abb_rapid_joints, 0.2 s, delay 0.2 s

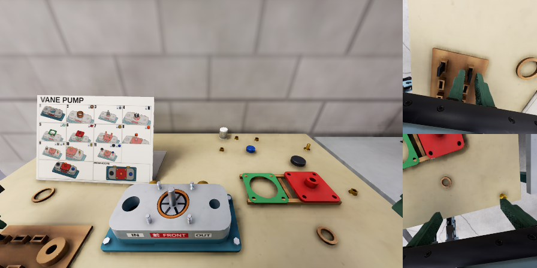R joints 155 79 -90 122 -68 113 -130, 370 -390 184, 0 -1 -100, -5 -100 1, 110. L joints 127 89 -86 115 93 -97 -64, 402 478 52, 0 0 -100, 100 -1 0, 20. Torso joints 303. Base. Camera 236 0 407, 86 0 -51, 0 -100 0
T_ROB_R: MoveAbsJ [154.5,79.3,-89.6,121.7,-68.1,112.8,-130.1], vmax, fine, tool0;
T_ROB_R: g_MoveTo 110.0;
T_ROB_L: MoveAbsJ [127.1,89.4,-85.7,115.4,93.1,-96.8,-64.2], vmax, fine, tool0;
T_ROB_L: g_MoveTo 19.8;
Set_torso [303.2];
Set_base [0.0,0.0,0.0];

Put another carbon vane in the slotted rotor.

T_ROB_L: MoveAbsJ [127.1,89.5,-85.7,115.4,93.1,-96.8,-64.2], vmax, fine, tool0;
T_ROB_L: g_MoveTo 0.0;
Set_base [0.1,0.0,0.0];
